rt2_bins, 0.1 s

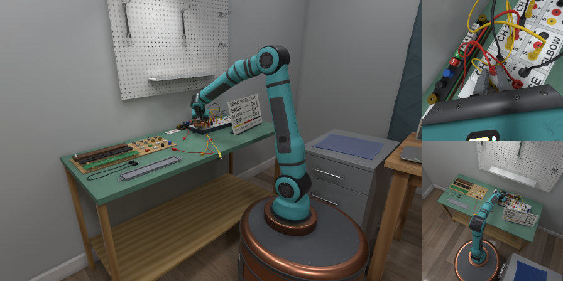R 799 -82 804, 43 -52 -74, -77 -64 0, 19. Base. Camera -418 1000 1252, 68 -65 -34, -70 -72 -2

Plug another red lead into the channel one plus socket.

0 126 131 135 128 125 128 212 128 128 128
